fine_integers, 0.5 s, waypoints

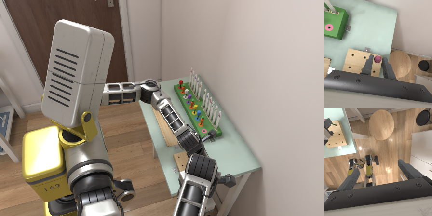R 298 -286 261, 0 0 -100, 0 -100 0, 110. L 488 -86 88, 49 -3 -87, -7 -100 0, 27. Base. Camera 114 -502 947, 26 64 -72, 93 -37 1
29807,-28627,26140,-31415,21,-11,11000,48772,-8576,8823,30190,-1001,7970,2659,0,0,0

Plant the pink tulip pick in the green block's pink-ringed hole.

29803,-28627,26137,-31410,18,-10,11000,48993,-8555,7923,30178,-1014,7994,0,-41,0,0
